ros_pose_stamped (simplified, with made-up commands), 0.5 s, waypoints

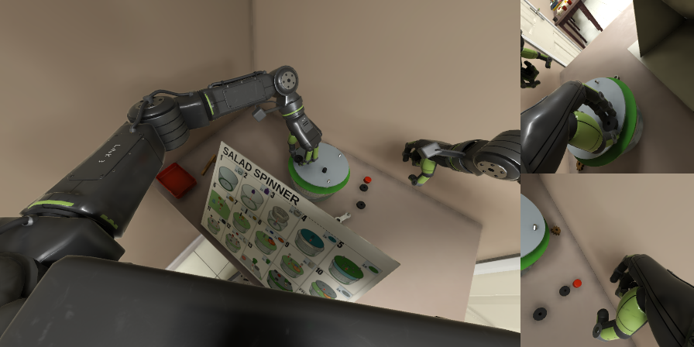R 455 -349 165, 0 0 -100, 100 0 0, 30, tips 16 16 107, 16 77 108, 6 44 75, -10 40 66, -21 40 59. L 473 -53 142, 0 0 -100, 58 82 0, 19, tips 14 -28 125, 24 -61 125, 6 -63 125, -10 -43 56, -22 -42 51. Base. Head 9 56. Camera 94 8 604, 55 8 -83, 15 -99 0
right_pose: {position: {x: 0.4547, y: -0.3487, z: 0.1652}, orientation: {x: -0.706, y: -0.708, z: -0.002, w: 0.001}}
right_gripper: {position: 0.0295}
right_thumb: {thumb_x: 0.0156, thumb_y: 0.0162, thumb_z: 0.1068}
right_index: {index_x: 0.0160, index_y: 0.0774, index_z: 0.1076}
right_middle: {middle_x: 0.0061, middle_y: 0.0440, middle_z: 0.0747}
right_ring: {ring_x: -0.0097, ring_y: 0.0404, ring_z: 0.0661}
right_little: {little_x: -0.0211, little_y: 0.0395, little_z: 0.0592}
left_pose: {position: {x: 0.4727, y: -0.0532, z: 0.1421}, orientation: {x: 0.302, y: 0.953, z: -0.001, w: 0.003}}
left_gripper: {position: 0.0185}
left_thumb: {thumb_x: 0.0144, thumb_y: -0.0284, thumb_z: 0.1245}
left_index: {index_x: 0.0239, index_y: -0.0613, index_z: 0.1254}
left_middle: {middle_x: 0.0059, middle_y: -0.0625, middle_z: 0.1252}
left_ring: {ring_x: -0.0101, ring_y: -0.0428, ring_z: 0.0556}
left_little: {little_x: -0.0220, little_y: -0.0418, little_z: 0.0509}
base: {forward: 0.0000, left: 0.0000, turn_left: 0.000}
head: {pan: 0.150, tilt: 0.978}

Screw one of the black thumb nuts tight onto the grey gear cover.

right_pose: {position: {x: 0.4546, y: -0.3486, z: 0.1651}, orientation: {x: -0.706, y: -0.708, z: -0.002, w: 0.001}}
right_gripper: {position: 0.0293}
right_thumb: {thumb_x: 0.0162, thumb_y: 0.0169, thumb_z: 0.1069}
right_index: {index_x: 0.0157, index_y: 0.0777, index_z: 0.1078}
right_middle: {middle_x: 0.0061, middle_y: 0.0444, middle_z: 0.0744}
right_ring: {ring_x: -0.0098, ring_y: 0.0402, ring_z: 0.0658}
right_little: {little_x: -0.0208, little_y: 0.0395, little_z: 0.0592}
left_pose: {position: {x: 0.4718, y: -0.0533, z: 0.1417}, orientation: {x: 0.462, y: 0.887, z: 0.000, w: 0.002}}
left_gripper: {position: 0.0031}
left_thumb: {thumb_x: 0.0154, thumb_y: -0.0457, thumb_z: 0.1193}
left_index: {index_x: 0.0219, index_y: -0.0523, index_z: 0.1224}
left_middle: {middle_x: 0.0062, middle_y: -0.0553, middle_z: 0.1221}
left_ring: {ring_x: -0.0103, ring_y: -0.0427, ring_z: 0.0557}
left_little: {little_x: -0.0213, little_y: -0.0409, little_z: 0.0517}
base: {forward: 0.0000, left: 0.0001, turn_left: 0.000}
